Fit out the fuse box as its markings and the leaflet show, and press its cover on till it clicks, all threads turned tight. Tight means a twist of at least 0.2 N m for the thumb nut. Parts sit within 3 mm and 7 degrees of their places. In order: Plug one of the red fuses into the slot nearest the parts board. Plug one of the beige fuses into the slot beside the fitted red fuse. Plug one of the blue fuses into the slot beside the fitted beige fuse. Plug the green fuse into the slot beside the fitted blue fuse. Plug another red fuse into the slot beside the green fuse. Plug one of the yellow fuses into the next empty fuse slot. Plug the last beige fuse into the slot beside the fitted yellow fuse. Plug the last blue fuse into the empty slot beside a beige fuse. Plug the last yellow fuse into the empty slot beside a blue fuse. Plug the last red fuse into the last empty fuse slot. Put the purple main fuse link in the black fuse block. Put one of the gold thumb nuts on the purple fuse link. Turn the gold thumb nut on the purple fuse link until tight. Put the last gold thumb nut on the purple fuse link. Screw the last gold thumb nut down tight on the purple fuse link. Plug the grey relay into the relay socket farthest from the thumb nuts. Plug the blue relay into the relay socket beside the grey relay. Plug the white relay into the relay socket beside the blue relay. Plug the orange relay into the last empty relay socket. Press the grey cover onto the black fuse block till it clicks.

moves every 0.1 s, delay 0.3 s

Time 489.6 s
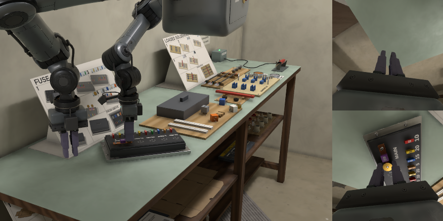C519 R470647598500600501504499600025e486549664 L437627521500600500591500541014e426517459

R500499499500541500500e507507500
R500499499500541500500
R500499499499541500500e501501500
R500500499499541500500e499499501
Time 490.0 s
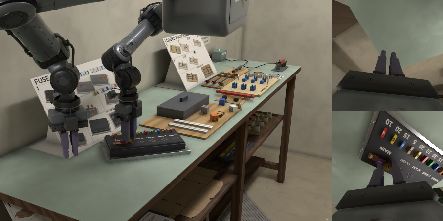C519 R470647598500600500561500579025e490553664 L437627521500600500591500541014e426517459

R500500500500541500500
R500500499500541500500e500499500
R500500499500541500500
R500500501500540500500e503503501
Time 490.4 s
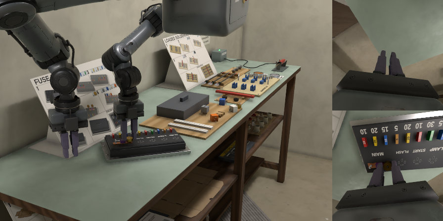C519 R471647598500600500596500530024e491554665 L437627521500600500591500541014e426517459

R500500500499531500500e501500501
R501500501500520499500e496495501
R501500500500515499500
R501500500500513500500
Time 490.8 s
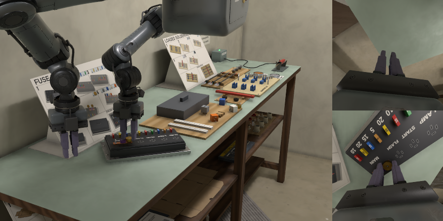C519 R470647597500600500596500472025e492555665 L437627521500600500591500541014e426517459

R500500500500513500500
R500500500500515500500
R500500500500525500500e500500500
R501500500500536500500e497496501
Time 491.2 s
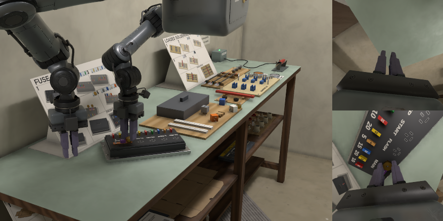C519 R470647598500600500587500451024e491555665 L437627521500600500591500541014e426517459

R500500500500494500500e501501500
hold
hold
hold
